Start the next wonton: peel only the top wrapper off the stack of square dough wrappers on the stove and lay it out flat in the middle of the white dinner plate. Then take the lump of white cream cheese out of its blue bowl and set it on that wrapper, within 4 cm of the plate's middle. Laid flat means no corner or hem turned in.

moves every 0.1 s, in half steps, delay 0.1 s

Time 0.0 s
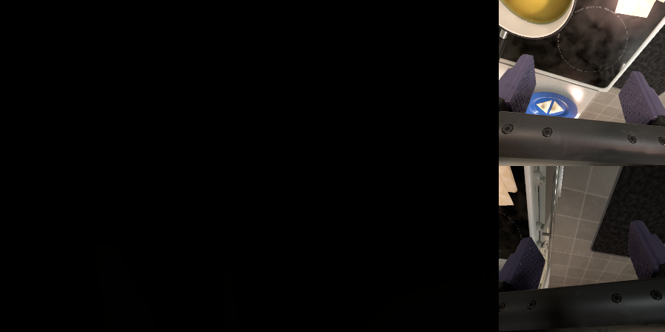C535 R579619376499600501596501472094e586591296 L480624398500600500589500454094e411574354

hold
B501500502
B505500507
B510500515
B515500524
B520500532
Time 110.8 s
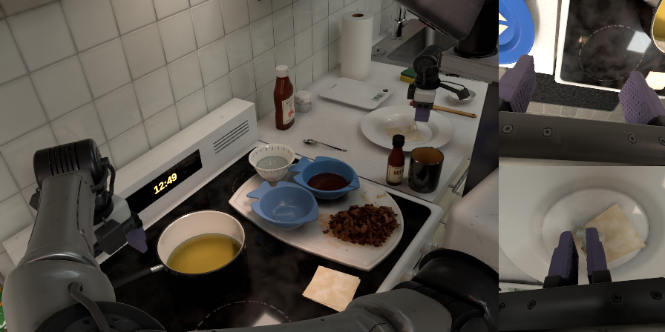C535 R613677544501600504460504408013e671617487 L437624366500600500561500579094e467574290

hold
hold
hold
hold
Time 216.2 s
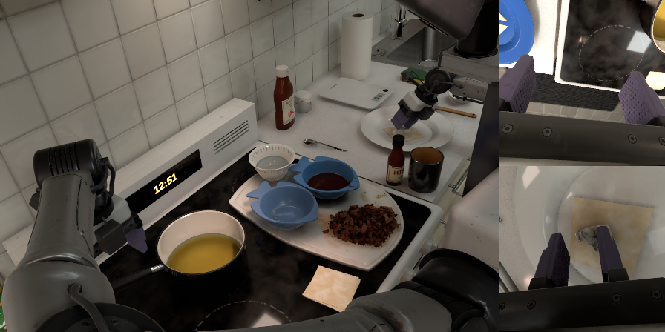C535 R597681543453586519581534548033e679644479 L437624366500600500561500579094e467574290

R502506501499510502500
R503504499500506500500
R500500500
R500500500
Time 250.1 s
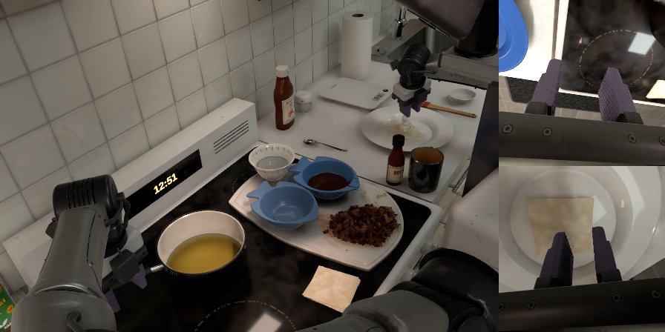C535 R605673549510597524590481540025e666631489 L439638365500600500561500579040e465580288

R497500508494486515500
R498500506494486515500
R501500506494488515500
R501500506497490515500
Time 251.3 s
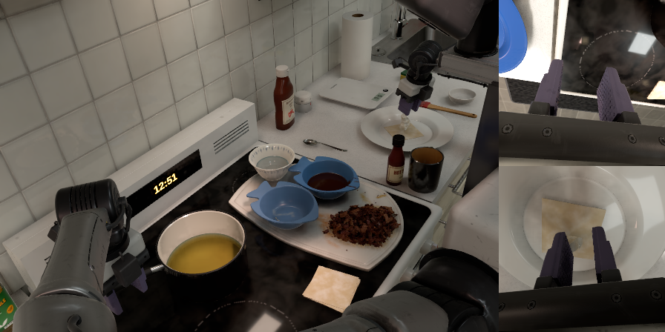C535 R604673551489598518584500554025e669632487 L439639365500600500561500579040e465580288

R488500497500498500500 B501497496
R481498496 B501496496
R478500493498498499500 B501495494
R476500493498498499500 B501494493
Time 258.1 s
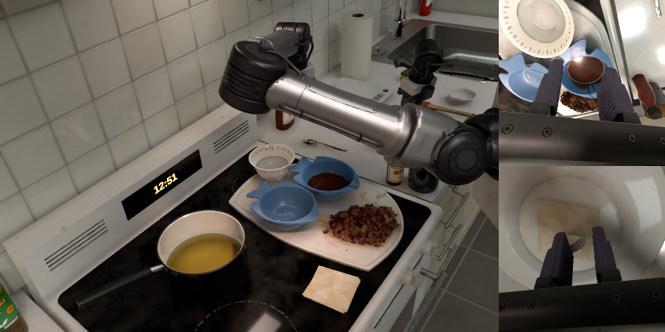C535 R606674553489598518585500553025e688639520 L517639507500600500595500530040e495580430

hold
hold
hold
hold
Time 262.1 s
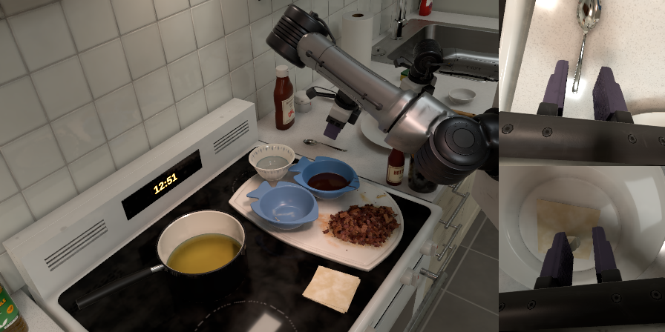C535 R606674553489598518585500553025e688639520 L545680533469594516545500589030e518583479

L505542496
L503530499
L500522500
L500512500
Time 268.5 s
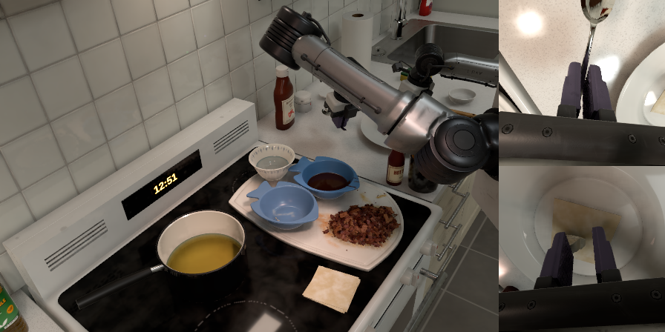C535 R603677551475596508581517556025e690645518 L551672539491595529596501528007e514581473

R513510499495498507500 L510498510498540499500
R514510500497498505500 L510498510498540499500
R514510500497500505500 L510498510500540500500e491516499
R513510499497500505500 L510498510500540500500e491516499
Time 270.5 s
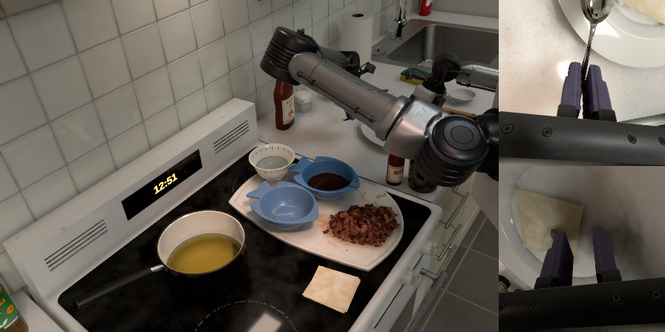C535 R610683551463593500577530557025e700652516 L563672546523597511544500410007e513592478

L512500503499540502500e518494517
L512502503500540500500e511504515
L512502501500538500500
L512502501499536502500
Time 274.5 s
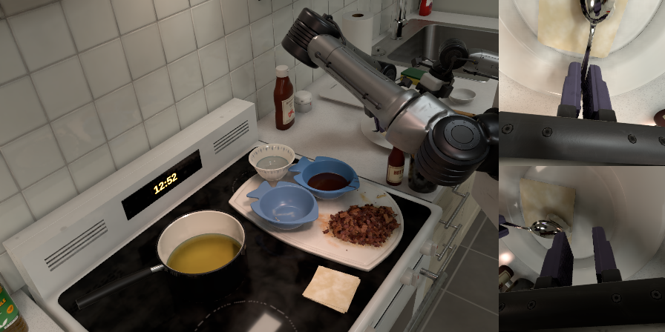C535 R616671551467594505578525557025e704645518 L584679537518598507535500406007e526587488

R528460502506502495500
R522468500505502496500
R512484501
R503494499501500498500
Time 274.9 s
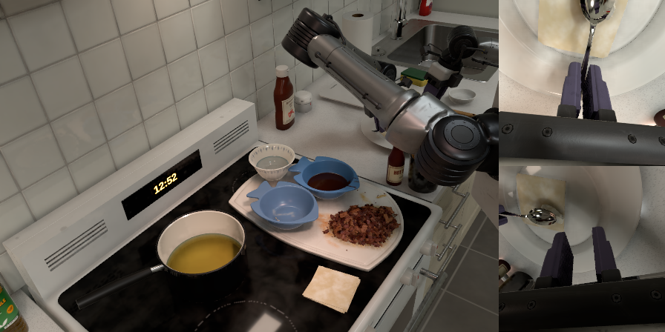C535 R620665552469595509580521557025e708642519 L584679537518598507535500406007e526587488

R500500500
hold
L500500500500498500500
L504502498500496500500
L508502498500492500500e502504504
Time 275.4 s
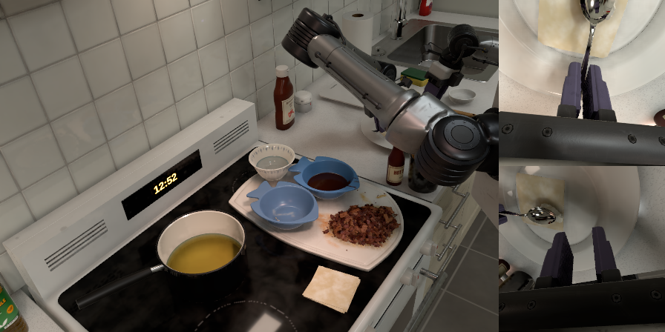C535 R620665552470595509580520557025e708641519 L584679537518598507536500407007e526587488

L511502498500490500500e501508503
L511500498500490500500e499508502
L512500496500490500500e501506503
L512500496500490500500e501504503
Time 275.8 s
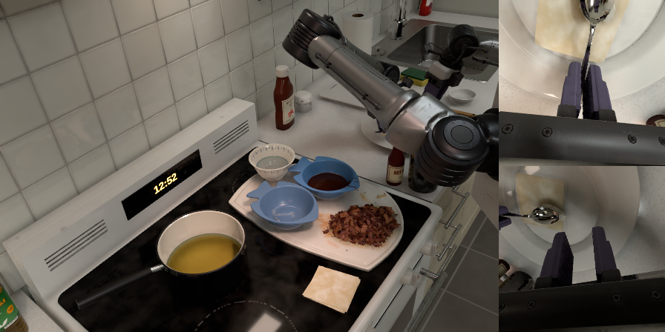C535 R620665551470595509580520557025e708641519 L586679536517598508542500409007e526588489

L512502496500490500500e499510504
L512500496500492500500e501506503
L511500498500490500500e502506504
L511498498500490500500e501508503
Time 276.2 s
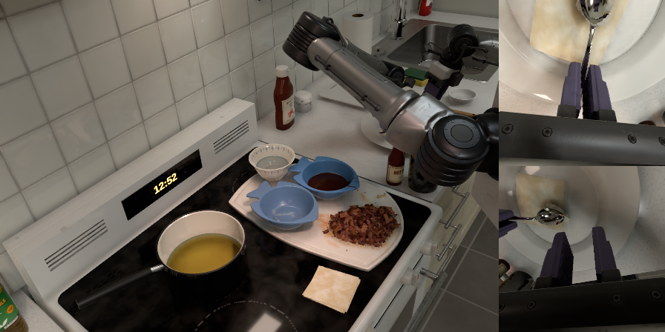C535 R620665551470595509580520557025e708641519 L588679536517598509547500412007e527589489

L511498498500490500500e499506502
L509498497500492500500e499504502
hold
hold
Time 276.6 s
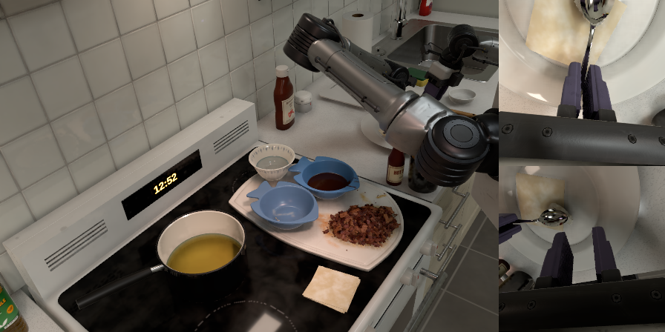C535 R620665551470595509580520557025e708641519 L590679535516598510554500416007e527590490

hold
hold
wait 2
L496500502
L491502503500502500500
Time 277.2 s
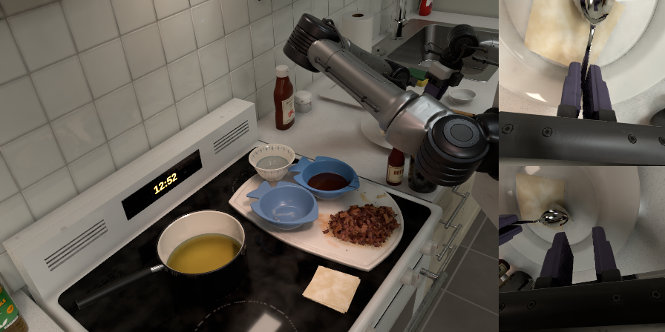C535 R620665551470595509580520557025e708641519 L590679535516598510554500416007e527591490

L486502503500504500500
L486500503500506500500
L486498503500506500500
L486500503500504500500
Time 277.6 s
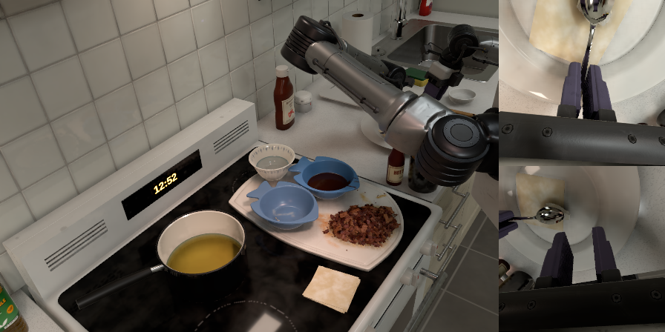C535 R620665551470595509580520557025e708641519 L588679536516598509550500414007e525591489

L486500503500504500500
L486500503500504500500
L486500503500506500500
L484500501500506500500
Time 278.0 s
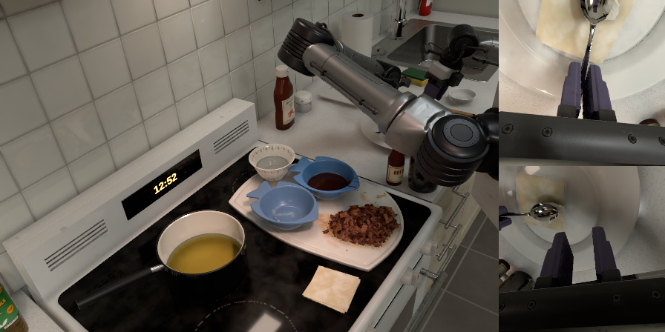C535 R620665552470595509580520557025e708641519 L585679536516598509548500412007e523592487

L484500501
L486498503500504500500
hold
L496500502
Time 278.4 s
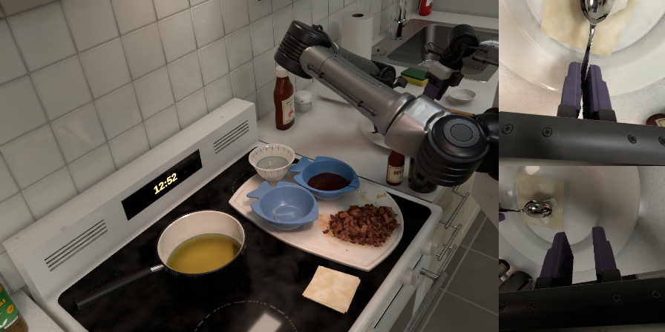C535 R620665551470595509580520557025e708641519 L582679537517598508545500411007e521592486

hold
L500500500
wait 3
L500492500
L500486500
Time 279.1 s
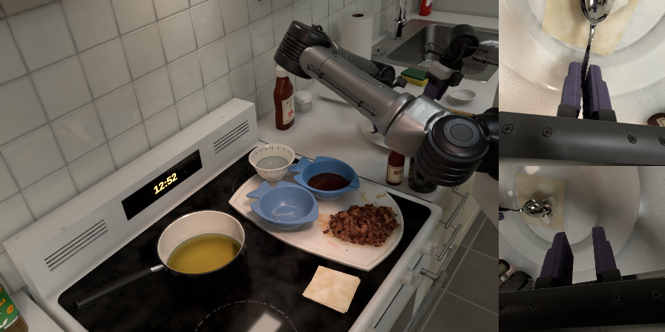C535 R620665551470595509580520557025e708641519 L582679537517598508545500411007e521592486

L500488500
hold
L500500500
hold
hold
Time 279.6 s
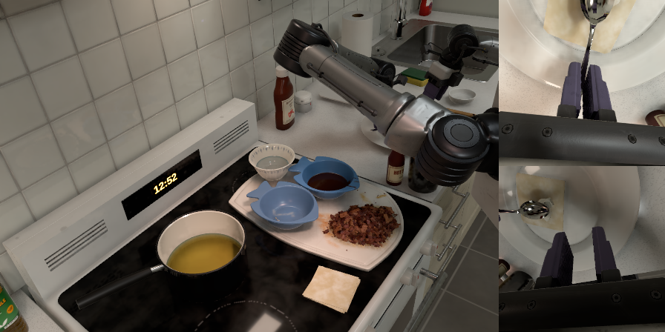C535 R620665552470595509580520557025e708641519 L582677537517598508545500411007e521591486

L500486500
L500476500
L500480500
L500492500
hold
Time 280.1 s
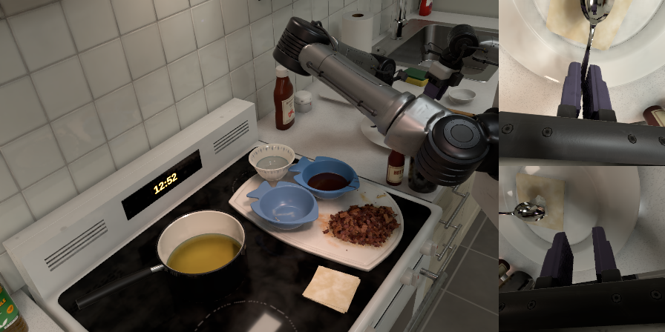C535 R620665552470595509580520557025e708641519 L582674537517598508545500411007e521590485

hold
hold
hold
hold
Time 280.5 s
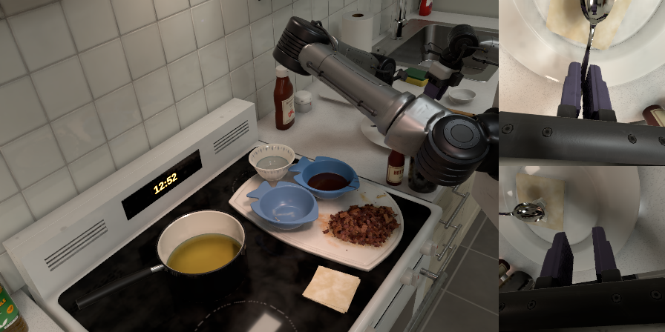C535 R620665552470595509580520557025e708641519 L582674537517598508545500411007e521590485

hold
hold
hold
hold
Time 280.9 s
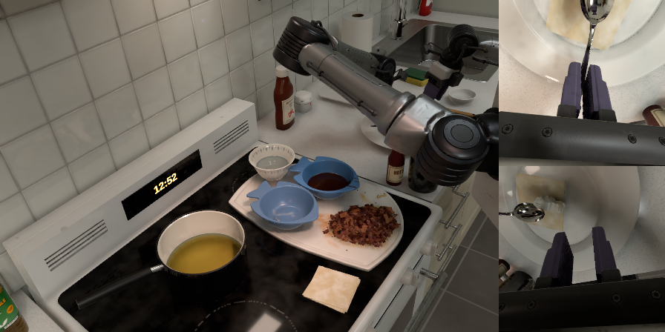C535 R620665552470595509580520557025e708641519 L582674537517598508545500411007e521590485

hold
hold
hold
hold
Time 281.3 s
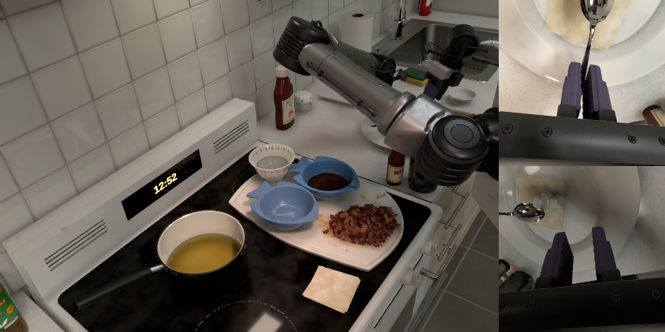C535 R620665552470595509580520557025e708641519 L582674537517598508545500411007e521590485

hold
hold
hold
hold
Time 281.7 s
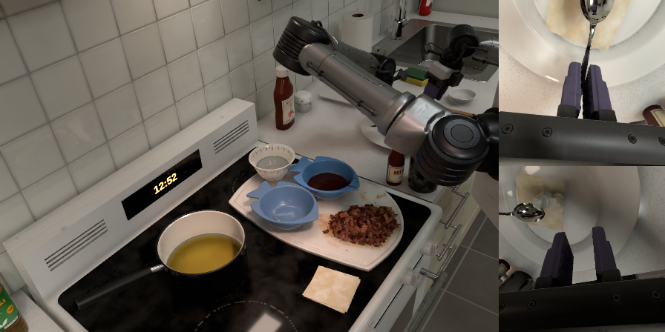C535 R620665551470595509580520557025e708641519 L582674537517598508545500411007e521590485

hold
hold
hold
hold
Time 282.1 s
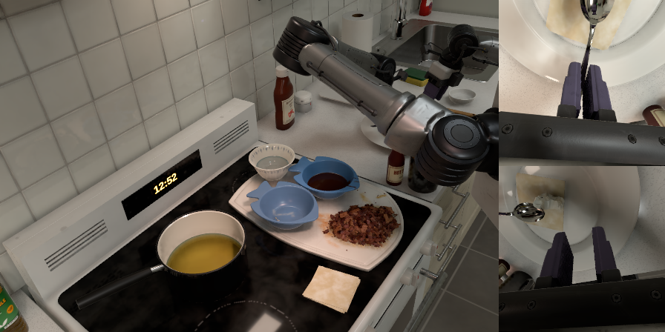C535 R620665552470595509580520557025e708641519 L582674537517598508545500411007e521590485

hold
hold
hold
hold
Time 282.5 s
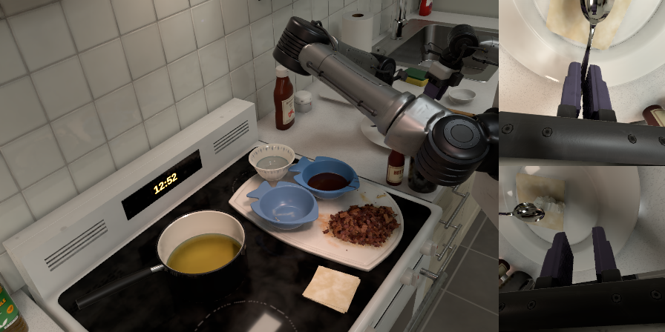C535 R620665551470595509580520557025e708641519 L582674537517598508545500411007e521590485

hold
hold
hold
hold
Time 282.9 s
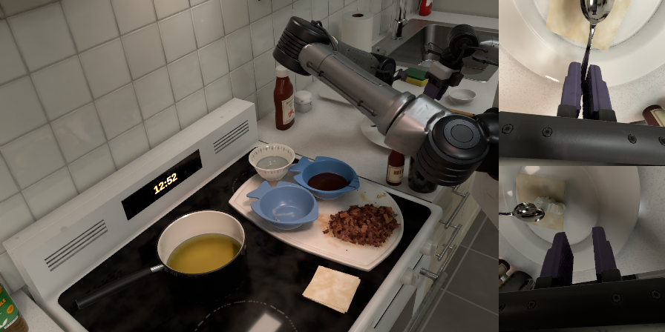C535 R620665551470595509580520557025e708641519 L582674537517598508545500411007e521590485

hold
hold
hold
hold
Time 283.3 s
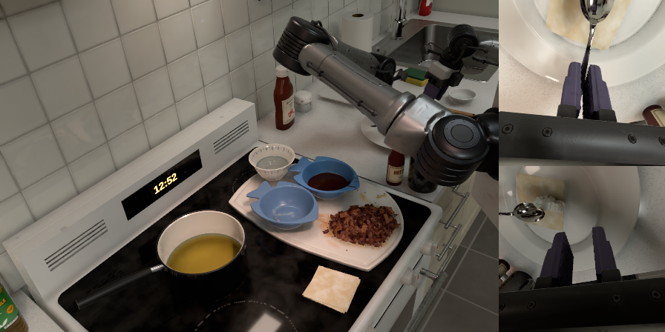C535 R620665551470595509580520557025e708641519 L582674537517598508545500411007e521590485

L496498492
L490496486
L486494481
L488492482
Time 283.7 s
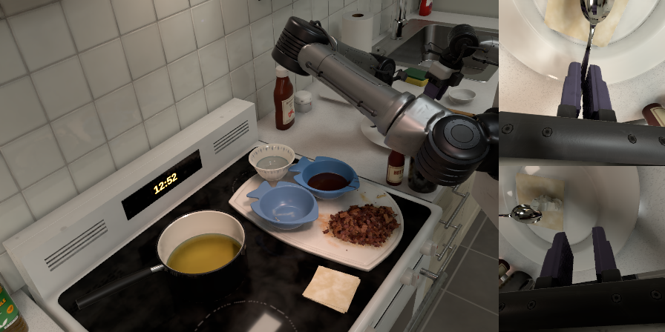C535 R620665551470595509580520557025e708641519 L581673535517598508545500411007e519589483

L489488485
L489488488
hold
hold
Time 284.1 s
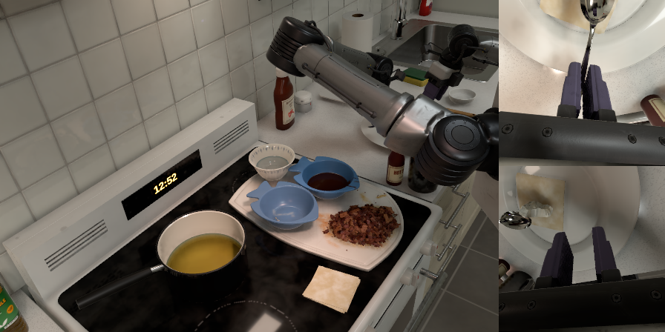C535 R620665552470595509580520557025e708641519 L578671532517598508545500411007e516588480

L500500500
hold
hold
hold
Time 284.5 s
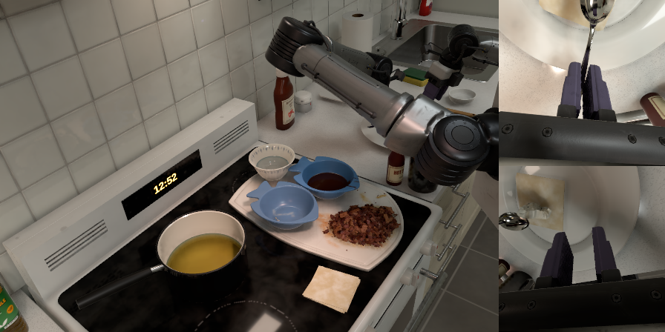C535 R620665552470595509580520557025e708641519 L578671532517598508545500411007e516588480

hold
hold
hold
R499500502 L499500502
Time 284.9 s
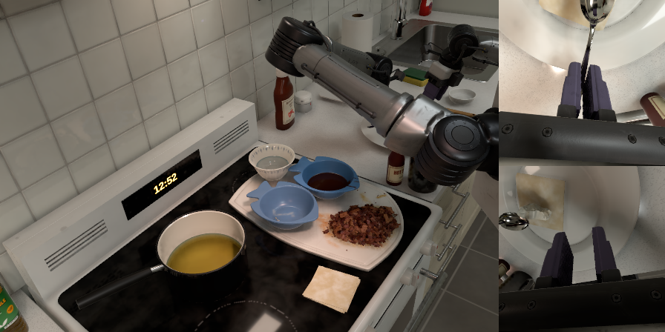C535 R620665552470595509580520557025e708641519 L578671532517598508545500411007e516588480

R497500512 L496500509
R494500523 L495500518
R491500528 L495500525
R491500530 L495502525
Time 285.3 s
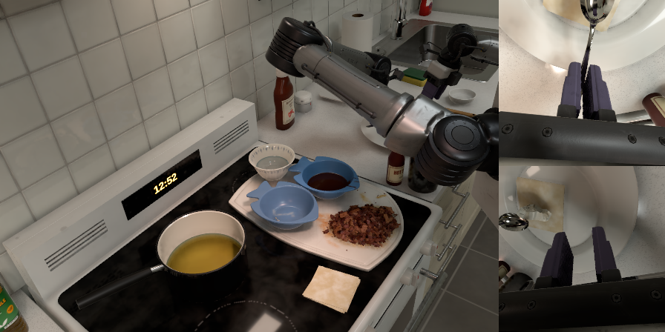C535 R619665554470595508580520557025e706640519 L578671534517598508545500411007e517588481

R491500530 L493502524
R491500530 L493502524
R491498528 L495500525
R492500526 L496500524
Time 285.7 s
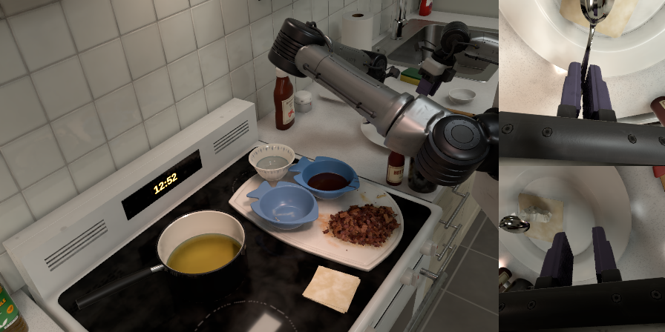C535 R617665561470595508580520557025e702639520 L576672539517598508545500411007e518590483

R494500515 L495502521
L494502520
L494502515
L497504512
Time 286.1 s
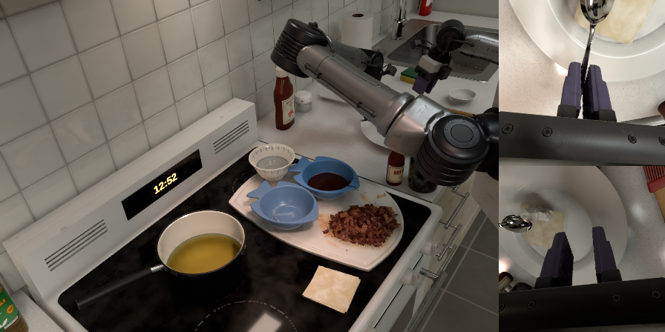C535 R616665563470595508580520557025e700638520 L575672544517598508545500411007e520591484

L497506508
L499508504
L501508503
L500510500
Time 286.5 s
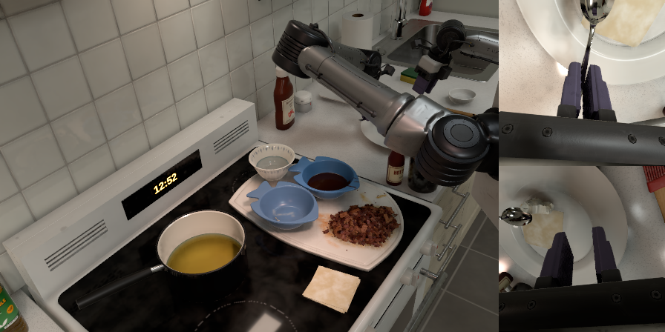C535 R617665563470595509580520557025e700638520 L575673545517598508545500411007e520592485

L501510498
L501508496
L502506494
L503504492
